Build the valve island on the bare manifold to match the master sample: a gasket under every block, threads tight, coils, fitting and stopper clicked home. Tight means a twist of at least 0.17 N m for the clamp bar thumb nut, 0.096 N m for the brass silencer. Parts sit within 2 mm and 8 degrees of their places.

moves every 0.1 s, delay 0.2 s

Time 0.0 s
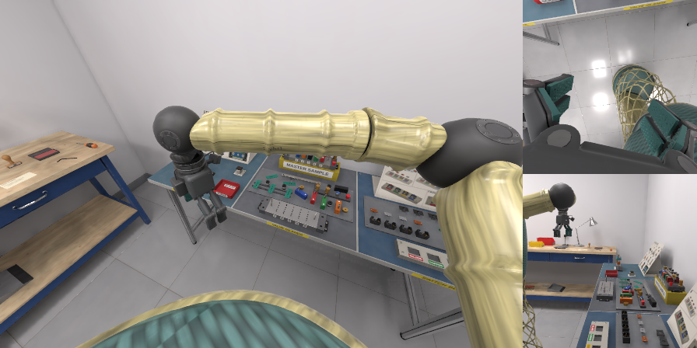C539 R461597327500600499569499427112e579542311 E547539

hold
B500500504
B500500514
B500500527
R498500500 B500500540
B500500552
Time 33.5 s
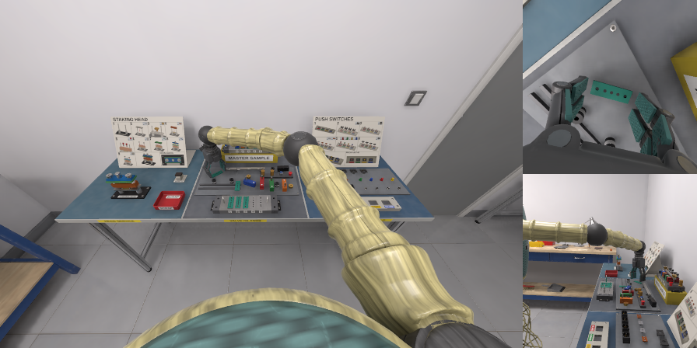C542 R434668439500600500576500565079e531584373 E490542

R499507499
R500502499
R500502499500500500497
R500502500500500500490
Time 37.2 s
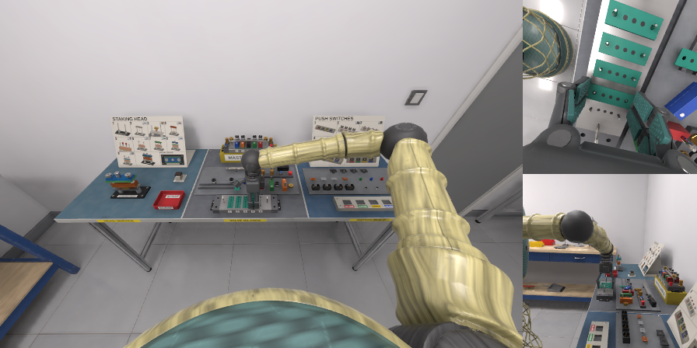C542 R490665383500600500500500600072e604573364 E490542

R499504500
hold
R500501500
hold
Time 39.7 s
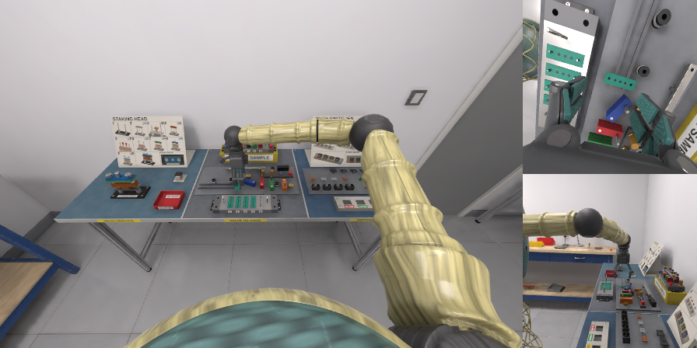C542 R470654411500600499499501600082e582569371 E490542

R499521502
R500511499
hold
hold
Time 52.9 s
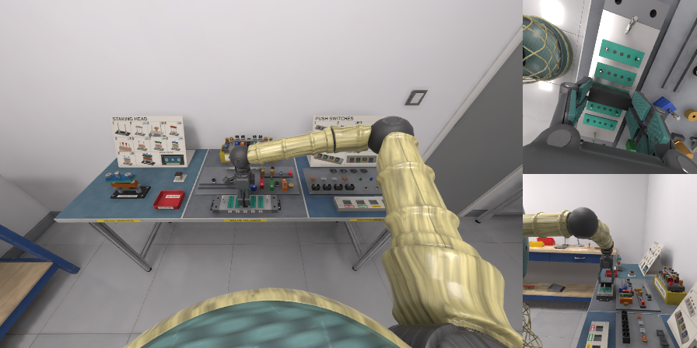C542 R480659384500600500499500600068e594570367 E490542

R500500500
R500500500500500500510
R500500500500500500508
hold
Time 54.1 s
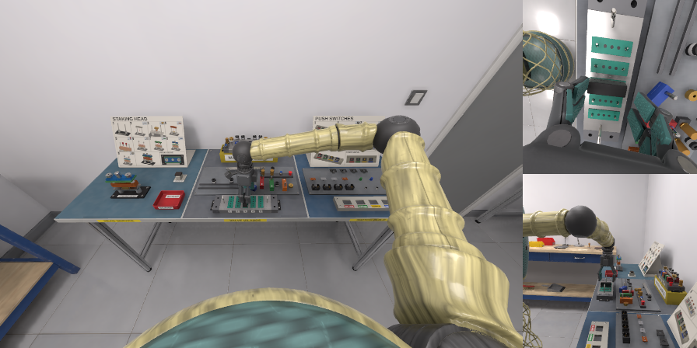C542 R483655386500600500523500597076e597568366 E490542

R524500515500544500500e518499492
R525500515500545500500e520499491
R525499515500545500500e520501491
R525500515500545500500e519501491
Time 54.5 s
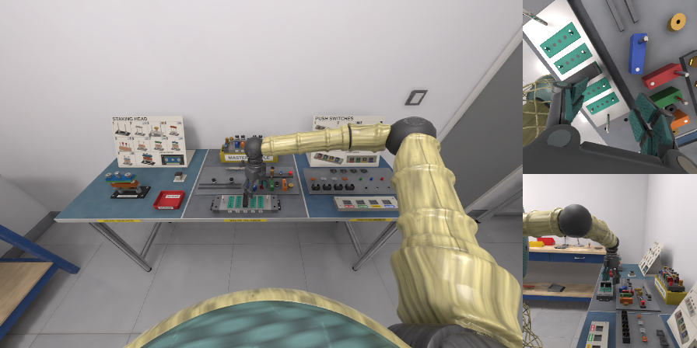C542 R492655391500600500572500570079e605568363 E490542

R524500515500545500500e515499492
R524499515500545500500e517499491
R524499514500544500500e517500491
R525500514500545500500e516499491
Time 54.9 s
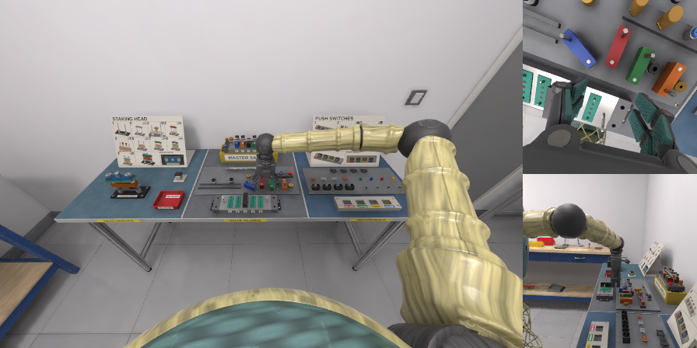C542 R504655399500600500600500500079e613568359 E490542

R525500515500545500500e515498491
R525500515500545500500e515500491
R524499515501544500500e513501492
R524499514501544500500e512499492
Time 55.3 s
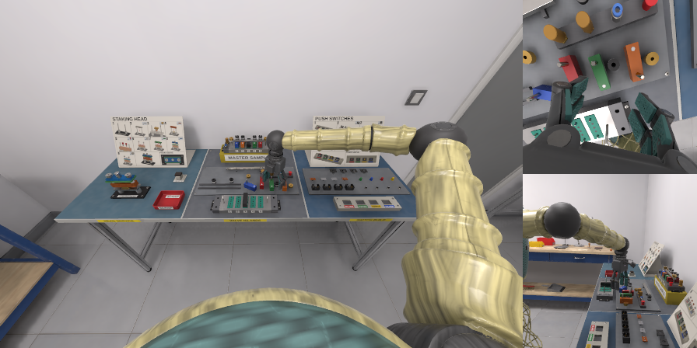C542 R514655404500600500583500444079e620568355 E490542

R523500514500543500500e512500492
R521500513500539501500e510500493
R516502510500530500500e507499495
R511504507500520500500e503501498
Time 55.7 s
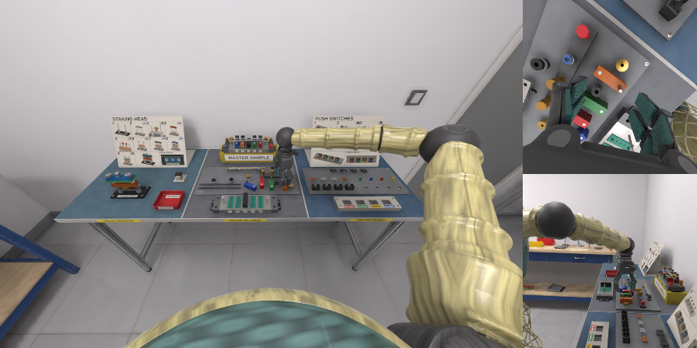C542 R524655411500600500531500405079e625568352 E490542

R505503503500510500500e502502499
hold
hold
hold
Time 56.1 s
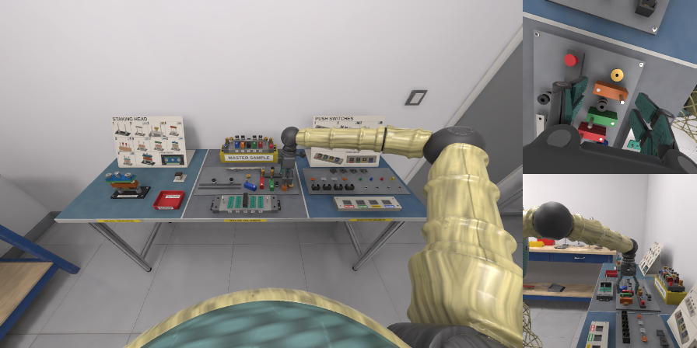C542 R530656414499600500498500400079e627569350 E490542

R499507498
R499515497
R500521498
R500521500e498509502
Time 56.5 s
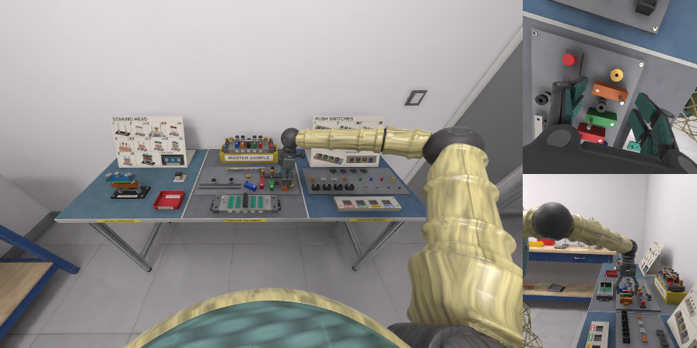C542 R530659414500600500499500400079e627569350 E490542

R499518500e498509502
R499513499e498508502
R500506499
hold
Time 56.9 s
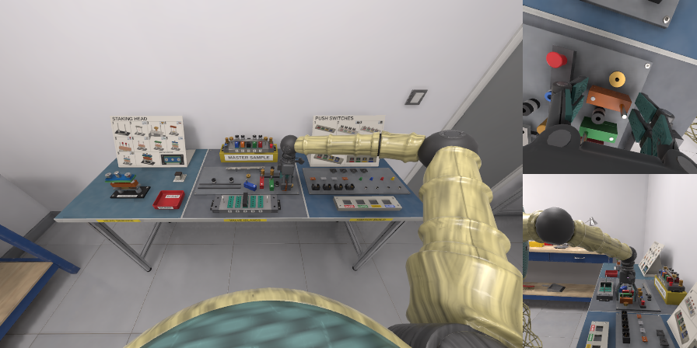C542 R530666413500600500499500400079e626572351 E490542

hold
R499499500500500500484
hold
hold
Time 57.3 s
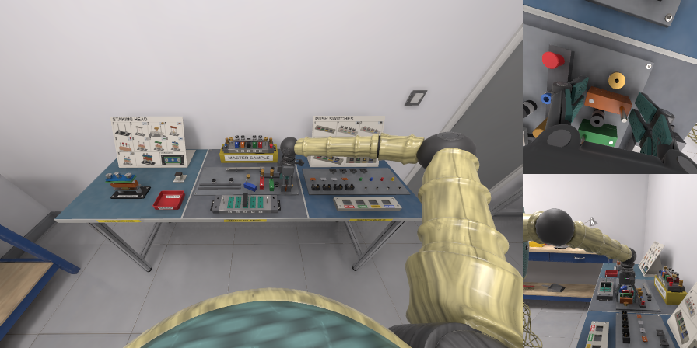C542 R530668413500600500499500400079e626573351 E490542

hold
R500500500
R500500500500500499494
hold
hold
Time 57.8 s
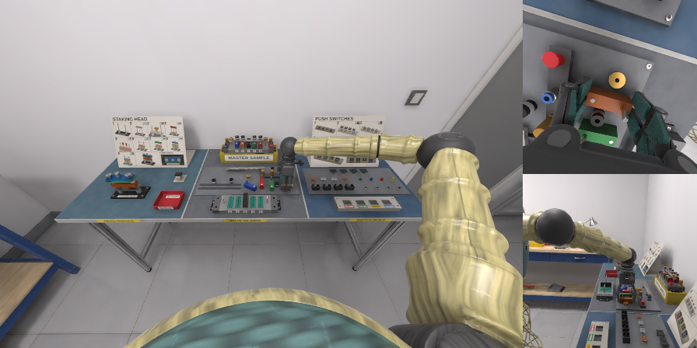C542 R530668413500600500499500400068e626573351 E490542

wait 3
R500501500
hold
hold
R498489499501498500500
R496477498501494500500
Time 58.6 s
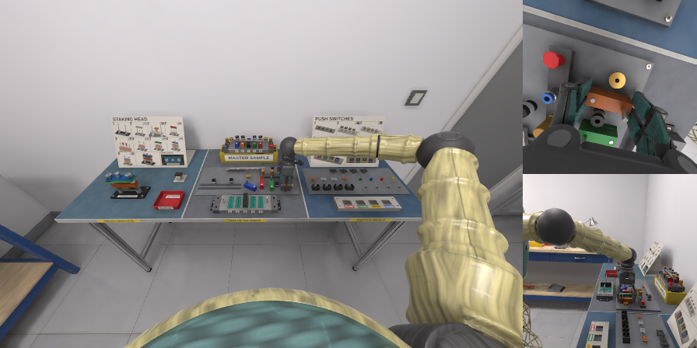C542 R530668413500600500499500400068e626573352 E490542

R488467494500483500500e500488499
R480465489499471499500e494489503
R473471487500462499500e489488506
R469479485500456499500e486489508
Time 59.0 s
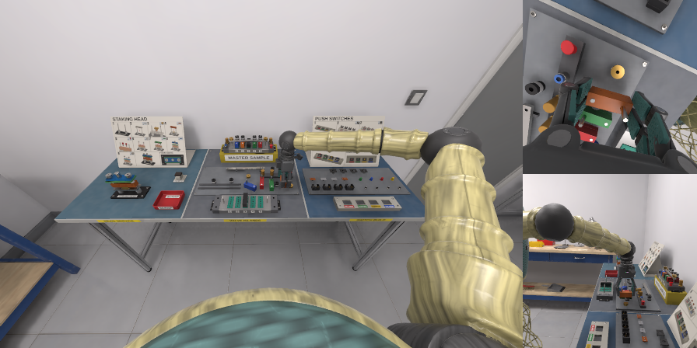C542 R526658412500600501517501401068e626569351 E490542

R468488484499453499500e484496510
R467491484499451500500e482498511
R468496484500452500500e481500511
R467498484500452500500e480499511
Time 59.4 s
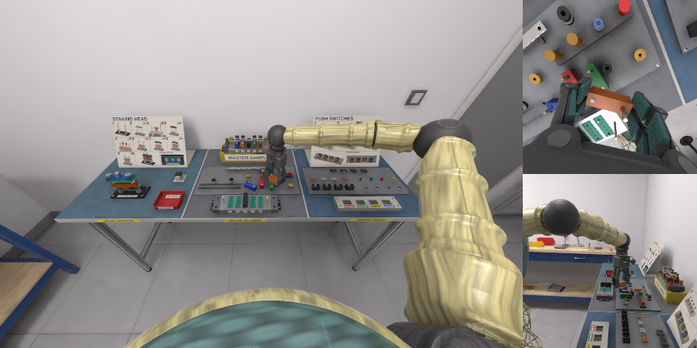C542 R514650405501600500574500433068e620566354 E490542

R467499484500452500500e480501511
R468499484500452500500e479501511
R468500484500452499500e478499511
R468500484500452499500e477501511
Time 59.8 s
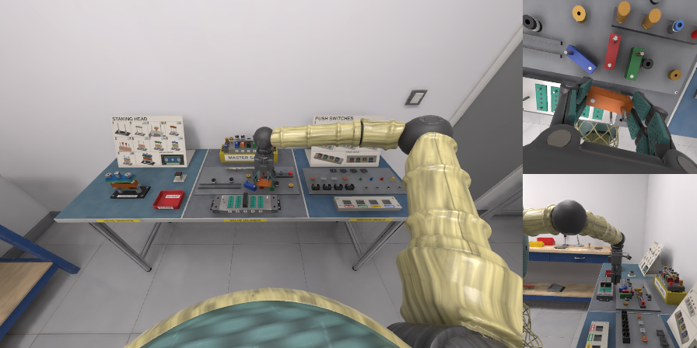C542 R500649398500600500600500500068e612565359 E490542

R467500484500452500500e475503511
R467500483500452500500e476501510
R468500484500451500500e474501510
R469501484500452500500e475502509
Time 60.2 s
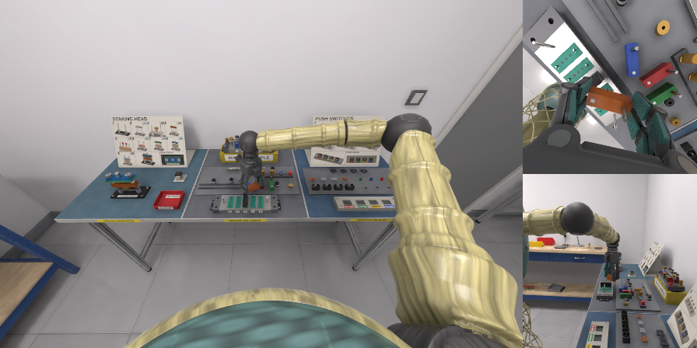C542 R486649391500600500575500566068e602566364 E490542

R470508485500455500500e475507509
R473516487500461500500e474511509
R483521492500475500500e483511506
R494522496500490500500e491510503
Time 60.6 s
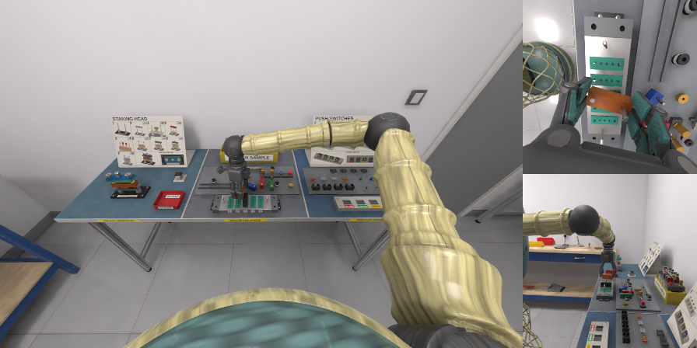C542 R475650386500600500523500597068e591567368 E490542

R500514499e497507501
R500504500e501502500
Re500500500
hold
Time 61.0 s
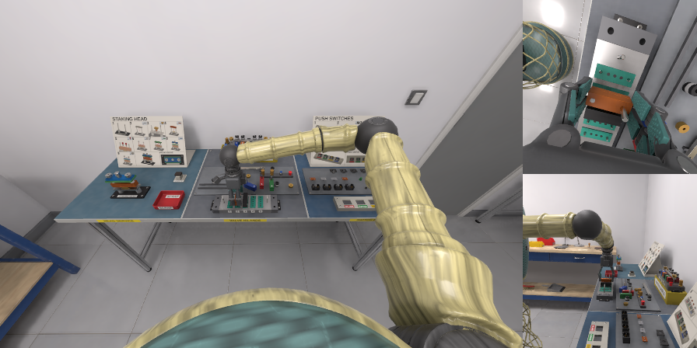C542 R470659383500600500500500600068e586571370 E490542

R500500500500499500500
R500501500
R500503499500499500500
R500504499
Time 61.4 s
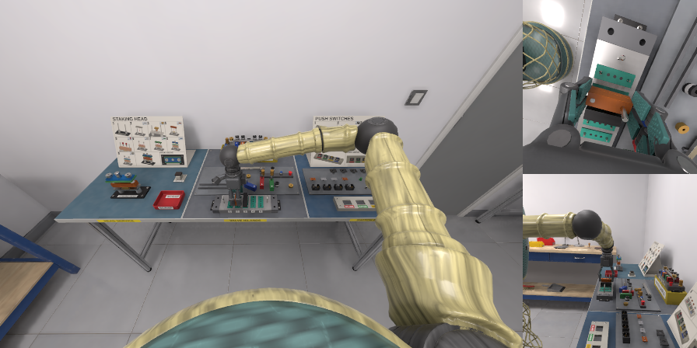C542 R470659384500600500499500600068e586571370 E490542

R500504500
R500504500
R500504500
R500504500e501504500
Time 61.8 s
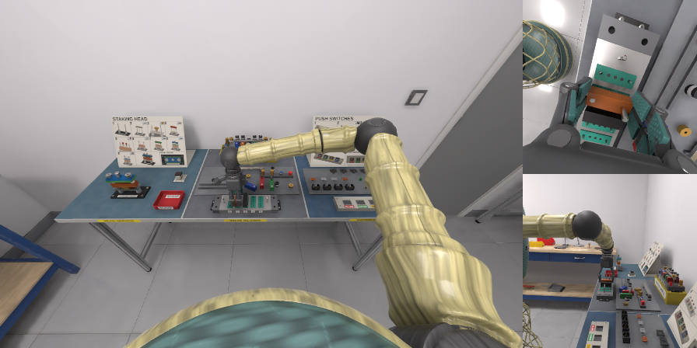C542 R470661383500600500498500600068e586572370 E490542

R500503500e501504500
Re501504500
hold
hold
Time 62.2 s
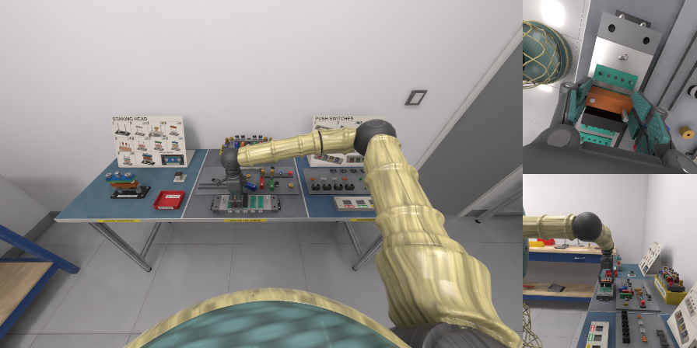C542 R470662383500600500498500600068e585573370 E490542

R499501499
R499501499501500500510
R499501500501500500508
R500501500
hold
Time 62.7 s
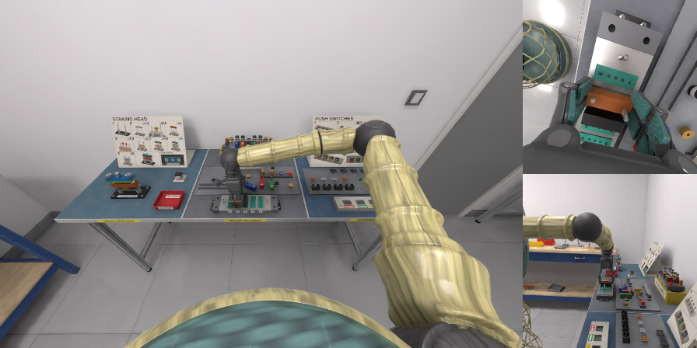C542 R470662383500600500498500600069e585574370 E490542

R500498500
R500489499
R502480501
R517480512e518491494
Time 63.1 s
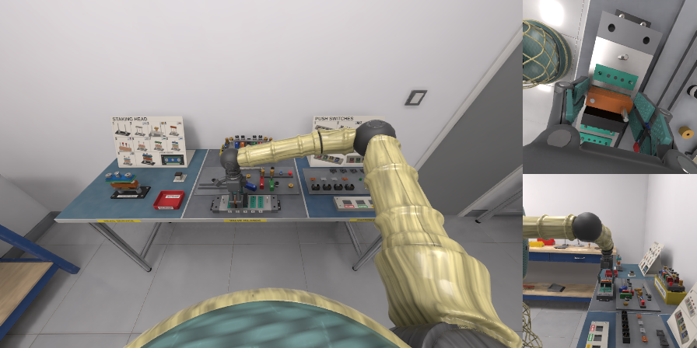C542 R470662383500600500498500600076e585573370 E490542

R533487524500500500503e529498491
R544495531e537501488
R548498534e535498487
R548501533e535502486
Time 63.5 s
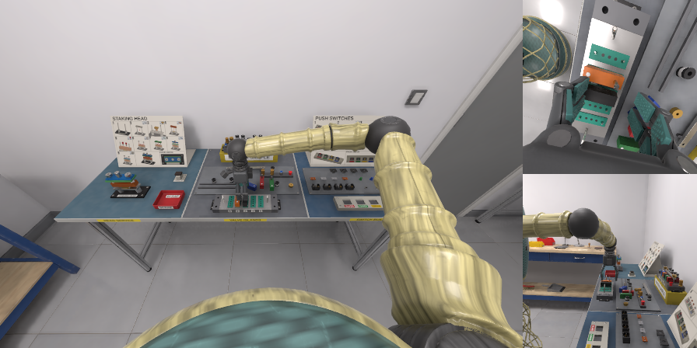C542 R479655390500600501498499600079e592570368 E490542

R547499533e532501486
R546500532e527499487
R542500530500501499500e524501488
R531502522
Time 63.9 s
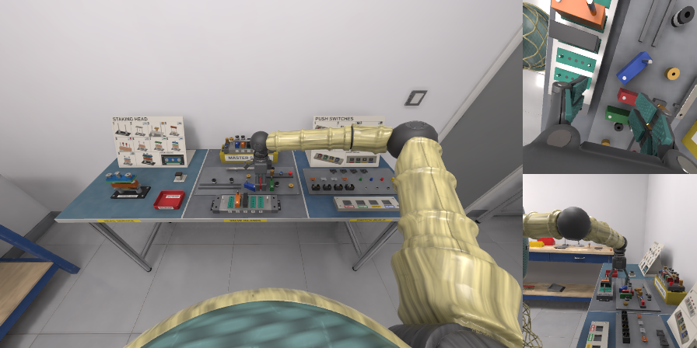C542 R498655403500600500498500600079e608570362 E490542

R521504515
R510503507
hold
hold
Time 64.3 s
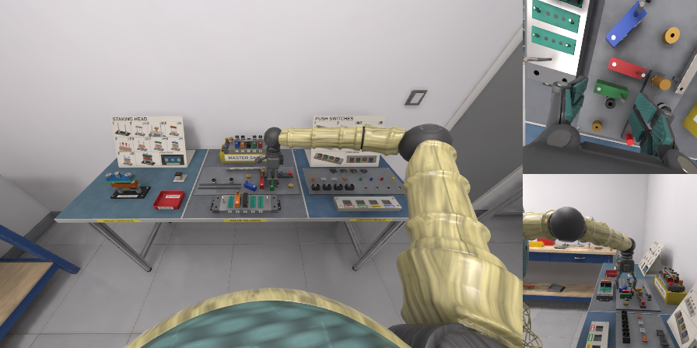C542 R513656414500600500499500600079e615571358 E490542

hold
hold
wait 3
R499506500
R498514501
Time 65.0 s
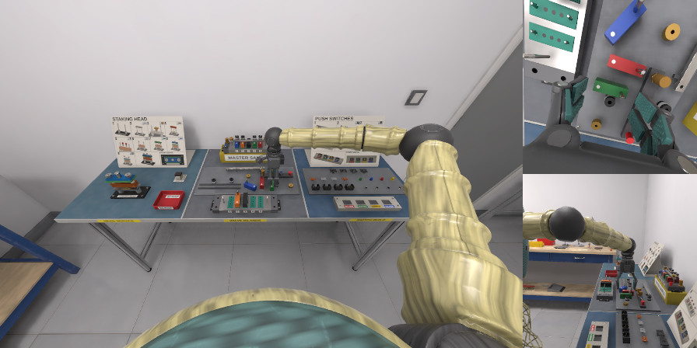C542 R513656414500600500499500600079e615571358 E490542

R499520501e498513502
R499522500
R500519499
R500512500
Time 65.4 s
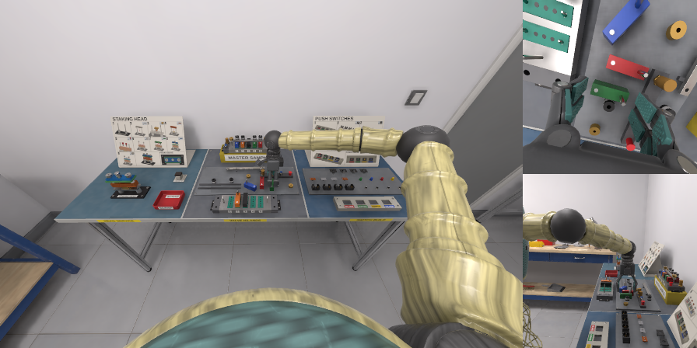C542 R512660414501600500499500600079e614573359 E490542

R500506500
hold
hold
R499500499500500500484
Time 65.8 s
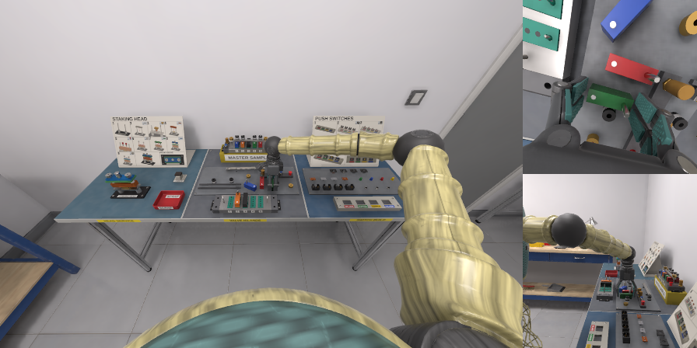C542 R513667414500600500499500600079e614576359 E490542

hold
hold
R500499500
hold
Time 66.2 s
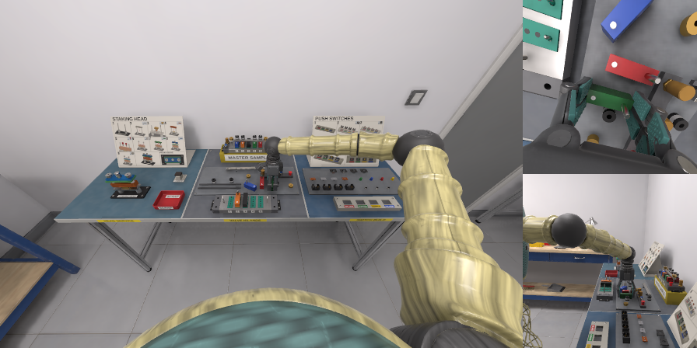C542 R512668414500600500499500600068e614576359 E490542

R500499500500500500494
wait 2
R499490500
R498479498e503491498
R493469490e503489498
R486465481
R477471471500500500500
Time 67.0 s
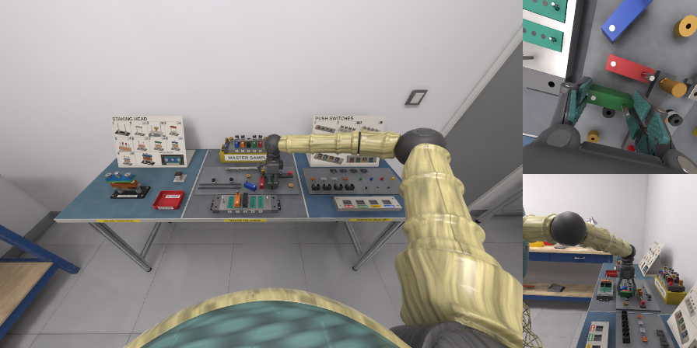C542 R512663414500600500499500600068e614574358 E490542

R470482462e490489504
R467491459e488497506
R466497457
R469505461
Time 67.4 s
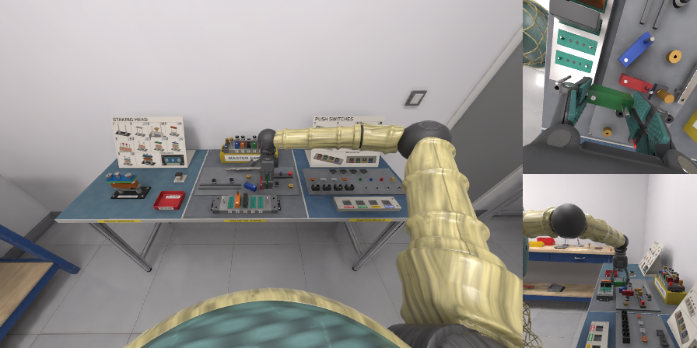C542 R504652402500600501499499600068e613568359 E490542

R473512466e482505509
R484517480e489511506
R494519492
R500512499
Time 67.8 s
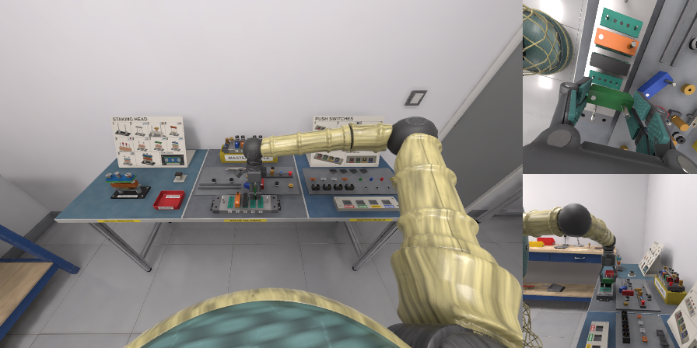C542 R491654386501600501499499600068e605568363 E490542

hold
hold
hold
hold
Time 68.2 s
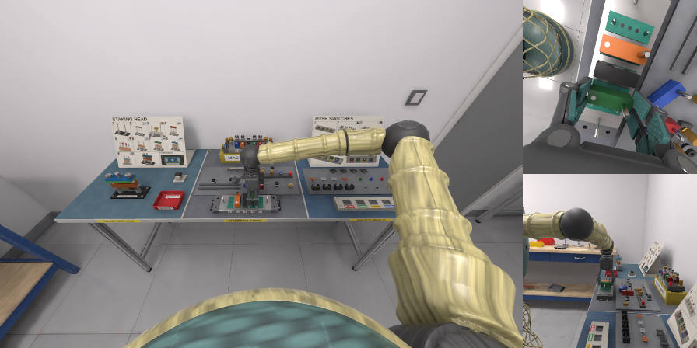C542 R489659383500600500499500600068e604571363 E490542

R499502500
R499503499
R499504499
R499504500
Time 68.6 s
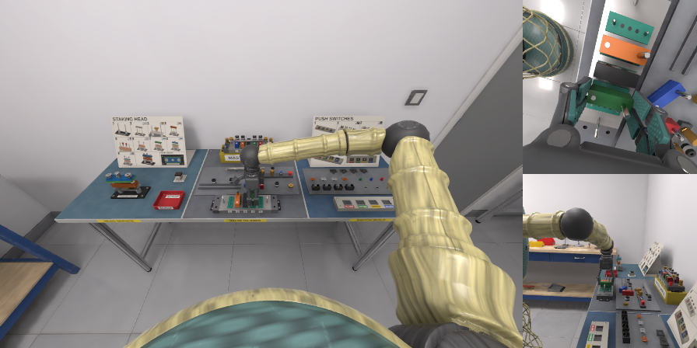C542 R489659384500600500499500600068e604571364 E490542

R499504500
R500503499
R499504499
R499504500
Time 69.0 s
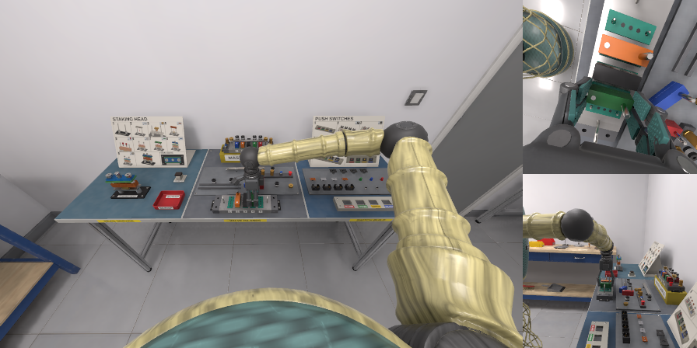C542 R489661384500600500499500600068e603572364 E490542

hold
hold
hold
R500500500500500501510
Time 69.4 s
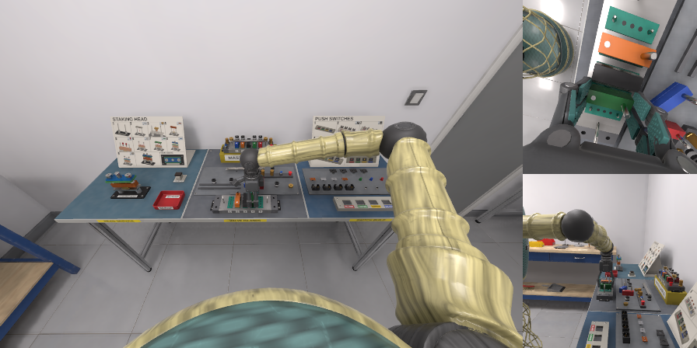C542 R489662384500600500499500600068e603572364 E490542

R500500500500500501508
R500500499500500500500
hold
R499493500
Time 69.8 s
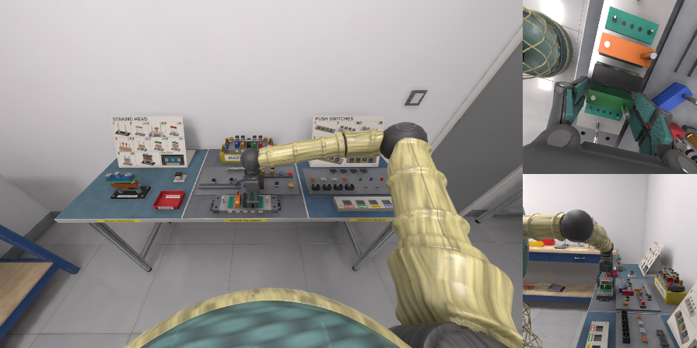C542 R489663384500600500499500600076e603572364 E490542

R500483500e503493498
R503474508e505491497
R507470523e507488496
R512475539500501500503e505490497
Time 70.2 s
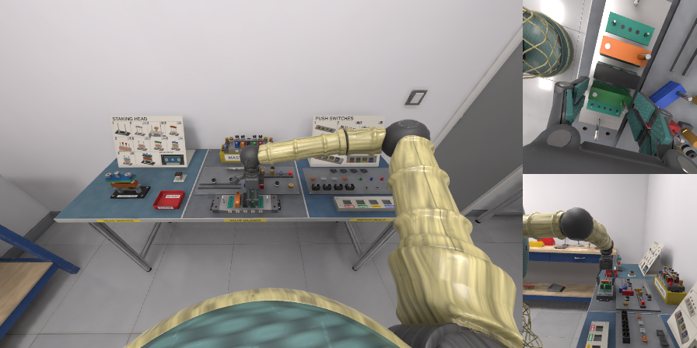C542 R489659383500600500499500600076e604570364 E490542

R515488550e502499499
R516499554500502500500e498502501
R517507552e497507502
R514512541
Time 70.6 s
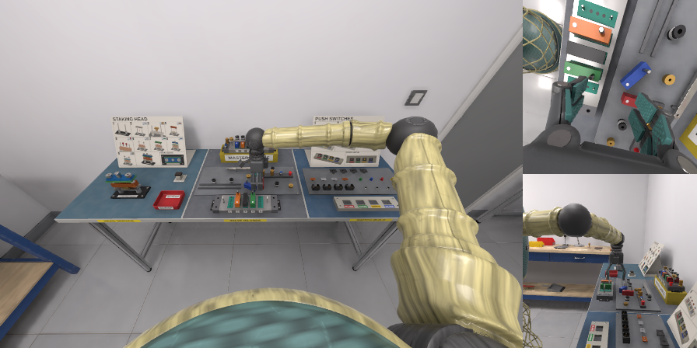C542 R494649402500600500500500600079e606567362 E490542

R508516525
R503515512501501500500
hold
hold
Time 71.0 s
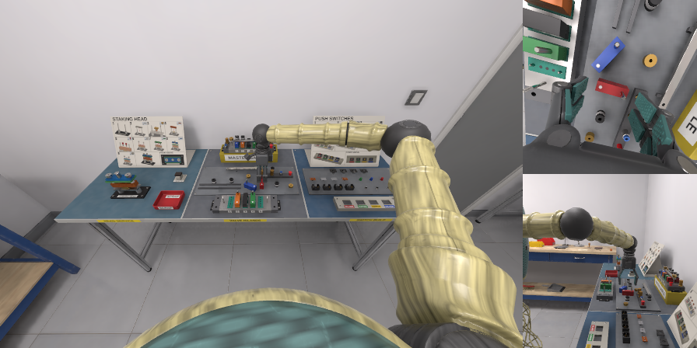C542 R499654416500600499501501600079e604570363 E490542

hold
hold
R500507500
R501515500e499509501
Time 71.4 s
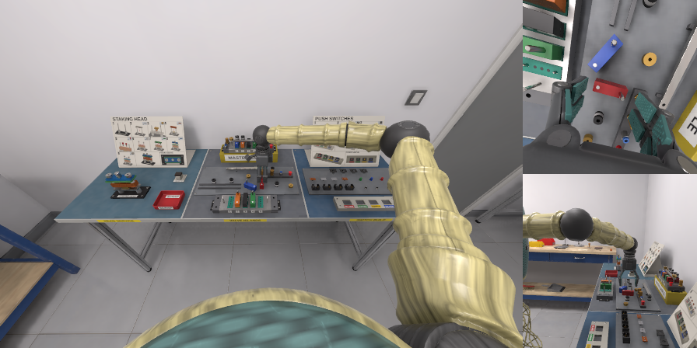C542 R500656417500600500502500600079e604571364 E490542

R501521500e497511502
R500523500e497513502
R499518500
R499513499
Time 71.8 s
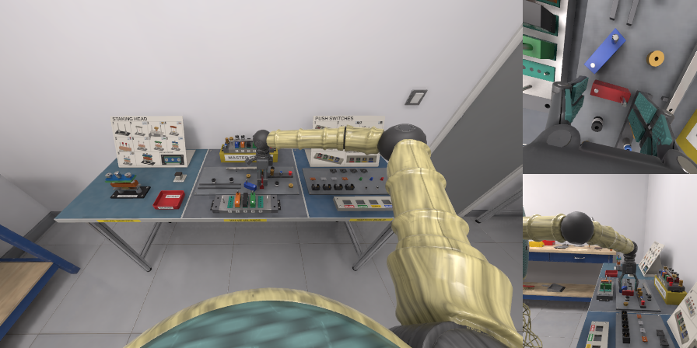C542 R500663417500600500502500600079e603574364 E490542

R500506500
hold
hold
R499499499500500499484
